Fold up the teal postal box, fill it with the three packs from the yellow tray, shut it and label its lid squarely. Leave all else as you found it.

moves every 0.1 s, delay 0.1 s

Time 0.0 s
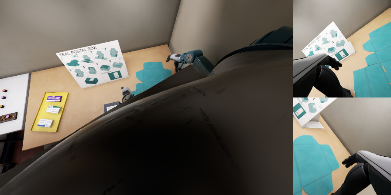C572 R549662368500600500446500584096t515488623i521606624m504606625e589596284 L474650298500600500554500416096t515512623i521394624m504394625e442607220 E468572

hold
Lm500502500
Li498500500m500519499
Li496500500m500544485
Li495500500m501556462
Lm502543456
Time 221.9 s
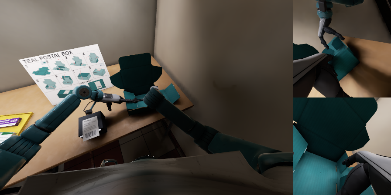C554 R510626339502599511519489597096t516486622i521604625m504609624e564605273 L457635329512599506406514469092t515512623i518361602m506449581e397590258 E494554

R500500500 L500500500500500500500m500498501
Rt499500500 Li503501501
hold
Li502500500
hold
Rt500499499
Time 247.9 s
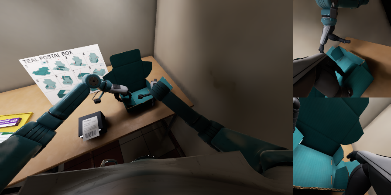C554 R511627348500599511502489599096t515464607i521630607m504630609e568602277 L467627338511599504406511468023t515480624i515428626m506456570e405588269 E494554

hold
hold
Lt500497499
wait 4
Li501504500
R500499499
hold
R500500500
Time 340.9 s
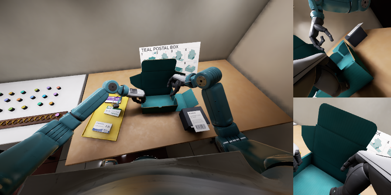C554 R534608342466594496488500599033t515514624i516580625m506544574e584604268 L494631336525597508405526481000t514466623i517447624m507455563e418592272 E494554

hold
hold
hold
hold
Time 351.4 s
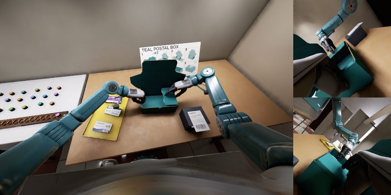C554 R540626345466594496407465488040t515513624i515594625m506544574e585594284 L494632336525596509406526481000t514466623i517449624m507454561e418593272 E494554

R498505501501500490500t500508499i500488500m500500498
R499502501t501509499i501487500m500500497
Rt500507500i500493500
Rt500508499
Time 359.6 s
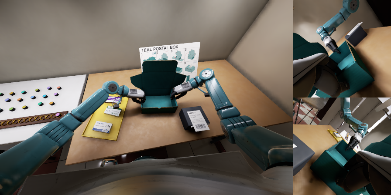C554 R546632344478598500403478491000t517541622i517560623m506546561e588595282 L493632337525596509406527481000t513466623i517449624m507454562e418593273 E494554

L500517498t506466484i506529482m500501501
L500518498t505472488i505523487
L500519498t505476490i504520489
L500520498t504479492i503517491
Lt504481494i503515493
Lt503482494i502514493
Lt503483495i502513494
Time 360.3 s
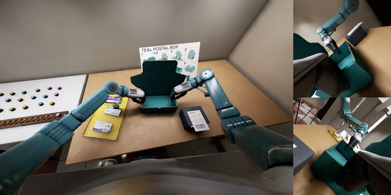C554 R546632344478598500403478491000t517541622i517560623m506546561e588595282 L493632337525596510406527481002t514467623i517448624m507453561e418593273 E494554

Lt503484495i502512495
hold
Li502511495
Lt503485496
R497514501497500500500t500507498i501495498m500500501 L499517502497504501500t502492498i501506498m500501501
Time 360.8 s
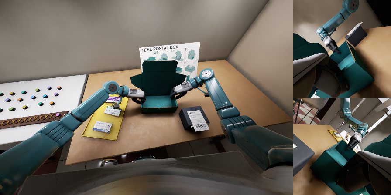C554 R546632344478598500403478491000t517541622i517560623m506546561e588595282 L493632337525596509405527481002t514467623i517448624m507453561e418593273 E494554

R496508501497500503500t500501500i500499500 L497508510496510501500t500499500i500501500m500500501
R495502502497499504500t500499500i500501500 L496501515496512500500t500501500i500499500m500500501
R496498502t500499500i500502500 L498497512497507499500t499502500i500499500
R497490501499500500500t500498500i500502500 L501491503498503500500t500502500i500498500
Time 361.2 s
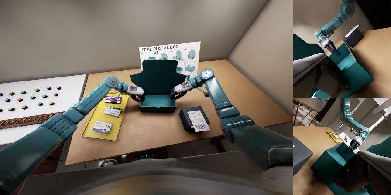C554 R545631343474597497404474491000t517539622i516562623m506546562e588594281 L492631339526597502404526492005t514470624i517447624m507453562e422589277 E494554

R497479499500501498500t500498500i500503500 L503482499500501501500t500502500i500497500
R500472497501501497500t499486501i499510501m500499504 L503477499500500502500t501507500i499488501m500502504
R505468494503503497500t499476501i499517502m500499506 L502474500499500503500t502513500i499482501m500502507
R515469487505507498500t498475501i499516502m500497508 L498471498500500503500t502519500i499478501m500502508
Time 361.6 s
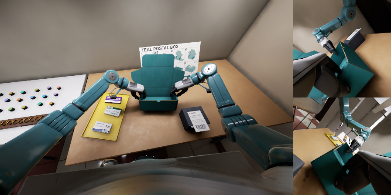C554 R545620342478598500403478493017t516526623i516571624m506545565e590593280 L493622339523597502403523492017t514477624i516437625m507455566e421586280 E494554

R527474478508511500500t499486501i499509501m500499508 L490471493500500502500t501512500i499484500m500500503
R535479473511513501500t500496500i500502500e528509452 L484474490t500504500i499490500m499501505
R537481471512513502500t500501500m500501504e525508448 L484479491t500498500
R535483473511512502500m500500502e520506451 L489486493m500501504
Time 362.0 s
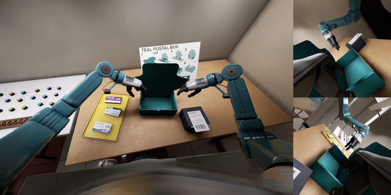C554 R560609331479596521403477508034t515513624i515580625m506544573e602597262 L487610336521598502403521492034t515488624i515420625m506457573e414583280 E494554

R529486478508511501500 Lm500500502
R520490486506508501500
R510496494 L500501501
hold
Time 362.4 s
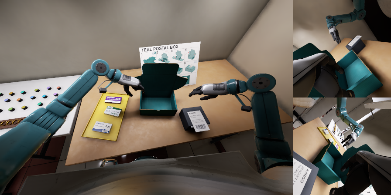C554 R567605327480593530405475516033t515513624i515580625m506543574e606598250 L487609335521598502403521492034t515487624i515420625m506457574e413582279 E494554

R500501500
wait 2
R500501500
R500501499 L500501500
hold
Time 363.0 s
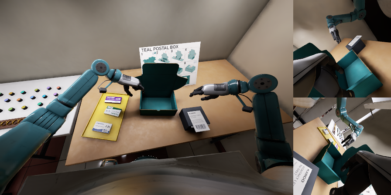C554 R567605326480593530404475515033t515513624i515580625m506543574e606598250 L487609335521598502403521492034t515487624i515420625m506457574e413582279 E494554

hold
L500501500
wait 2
Lt500502501i501497501m500500504
Lt500509501i502489501m499496520
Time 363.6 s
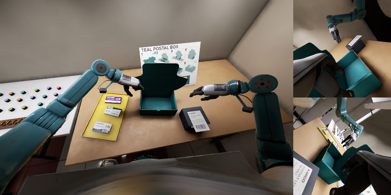C554 R567605326480593530404475515033t515513624i515580625m506543574e606598250 L487609335521598502403521492034t515487624i515420625m506457574e413582279 E494554

Lt500518500i504484500m498475542
Lt500522498i505479498m498451545
Lt500517498i503487499m499442531
Lt500510498i503491498m500463510
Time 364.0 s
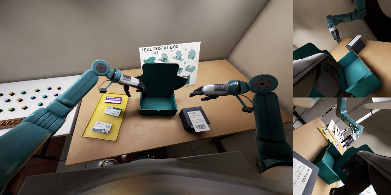C554 R567605326480593530404475515033t515513624i515580625m506543574e606598250 L487609335521598502403521492079t515506624i519399625m504425621e413582279 E494554

Lm500479500
Lm500492499
Lm500495500
Rt500499501i500503501m500500502
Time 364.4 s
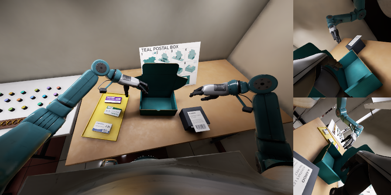C554 R567605326480593530404475515033t515513624i515580625m506543574e606598250 L487609335521598502403521492096t515512623i521398625m504394625e413582279 E494554

Rt500493501i501510501m499502515
Rt500484501i503515501m498517537
Rt500478499i505521499m498548547
Rt500481498i502517498m499558535
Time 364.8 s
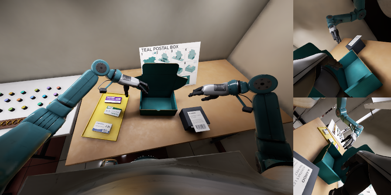C554 R567605326480593530404475515053t515502625i517592627m505550600e606598250 L487609335521598502403521492096t515512623i521398625m504394625e413582279 E494554

Ri503510498m500542515
Rt500496499m500522501
Rm500510500
Rm500506500
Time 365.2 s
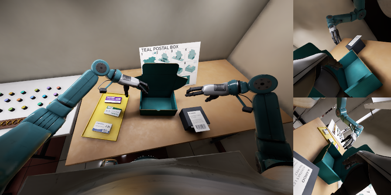C554 R567605326480593530404475515096t515488623i521605624m504603626e606598250 L487609335521598502403521492096t515512623i521398625m504394625e413582279 E494554

Rm500503500
hold
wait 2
L490504497501493502500t500493502i500499500m500502500
L480508494501486504500t500490502i500505500m500507500
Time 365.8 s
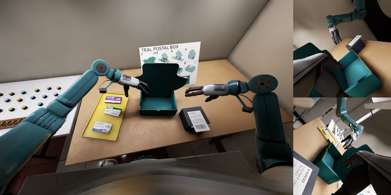C554 R567605326480593530404475515096t515488623i521605624m504606626e606598249 L485610335520598503403520489096t515511623i521398625m504394625e411583278 E494554

L475509492502483505500i500510500m500512500
L475508492502482505500t500494500i500510500m500512500
R500500500 L475508492502482505500t500497500i500503500m500505500
L475507492502482505500t500497500i500502500m500505500
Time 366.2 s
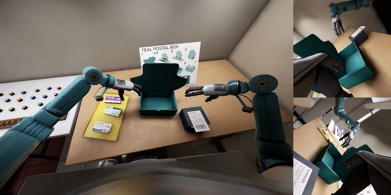C554 R567605326480593530404475515096t515488623i521605624m504606626e606598249 L474613332511599510408514464080t515501625i521408626m504406625e401585268 E494554

L476506492502482506500i500499500m500501500
L477506492502482506500t500491501i500506500m500503500
L479506493501482506500t500499500i500501500m500501500
L480507493501482506500t500496500i500502500m500502500
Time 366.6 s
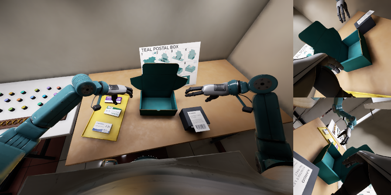C554 R567605326480593530404475515096t515488623i521605624m504606626e606598250 L464616328499599514420508441072t516496625i521411626m504409625e394586260 E494554

L481508494502482506500t500485499i500509500m500507499
L481508494502482506500t500501500i500500499m500501500
L483509494501482506500t500504499i500497499m500499500
L484510495501482506500
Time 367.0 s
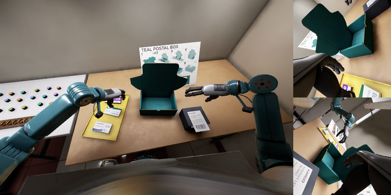C554 R567605326480593530404475515096t515488623i521605624m504606626e606598250 L456619326487598514438503422067t515493625i521412625m504411625e393589254 E494554

L486511496502482507500i500497500m500498500
L488512497502482507500
L489514497502482506500
L490517498501483506500
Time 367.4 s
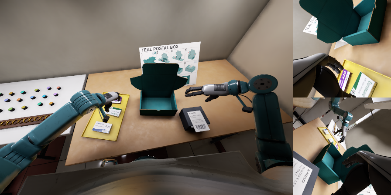C554 R567605326480593530404475515096t515488623i521605624m504606626e606598250 L450624324477596512458501409073t515497624i521409625m504409625e397593251 E494554

L493521498501487505500
L496522499501492504500
L498515499500496502500
L500506500
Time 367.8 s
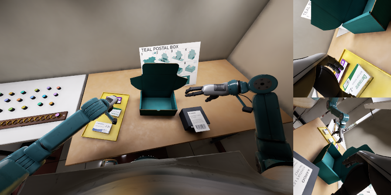C554 R567605326480593530404475515096t515488623i521605624m504606626e606598250 L447632323469595508474500403073t515497624i521409625m504409625e400597249 E494554

hold
hold
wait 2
L500499500
L500499501
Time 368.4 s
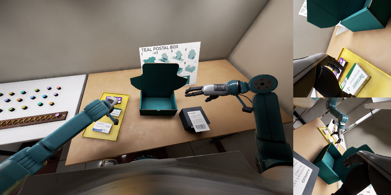C554 R567605326480593530404475515096t515488623i521605624m504606626e606598249 L447633323469595508474500403073t515497624i521409625m504409625e401597249 E494554

L500499501
hold
hold
L500509500
L500518500500499500500e500501496
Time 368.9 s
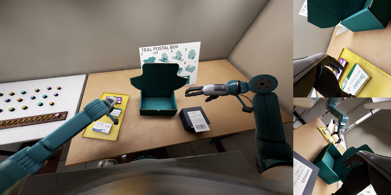C554 R567605326480593530404475515096t515488623i521605624m504606626e606598249 L447633324469595508474500403073t515497624i521409625m504409625e401597249 E494554

L499520500
L499516500
L500510500
hold
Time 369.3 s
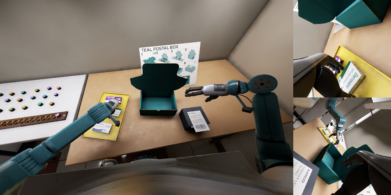C554 R567605326480593530404475515096t515488623i521605624m504606626e606598250 L447640324469595508475500403073t515497624i521409625m504409625e401598248 E494554

hold
hold
Lt500493500i501507500m500506500
Lt500487500i501512500m500511500
Lt500486500i501513500m500512500
